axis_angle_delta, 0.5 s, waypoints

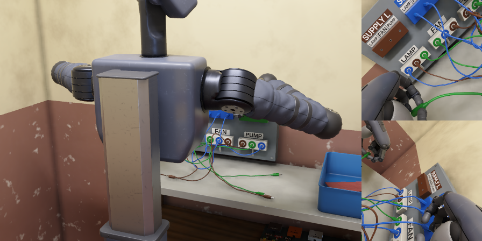R 561 -102 236, 29 24 -93, 28 90 32, 9, tips 18 30 106, 18 64 108, 7 44 74, -10 40 66, -22 40 59. L 442 150 138, 13 1 -99, -97 21 -12, 0, tips 19 -37 105, 19 -57 107, 7 -45 63, -10 -43 56, -22 -42 51. Base. Camera -971 -456 673, 90 34 -28, 35 -94 -2

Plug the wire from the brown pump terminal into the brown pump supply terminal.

right position: -4.8 -4.4 -2.0; rotation: -0.04 0.24 -0.97 20.2; gripper: 0.9; thumb: 0.0 0.0 0.0; index: 0.0 0.0 0.0; middle: 0.0 0.0 -0.1; ring: 0.0 0.0 0.0; little: 0.1 -0.1 0.2
left position: 3.5 -4.3 4.6; rotation: -0.10 -0.19 -0.98 18.9; thumb: 0.3 -1.8 -1.1; index: 0.5 2.1 -1.6; middle: 0.0 0.0 0.0; ring: 0.0 0.0 0.0; little: 0.1 0.1 0.1
base: 0.0 0.0 0.0
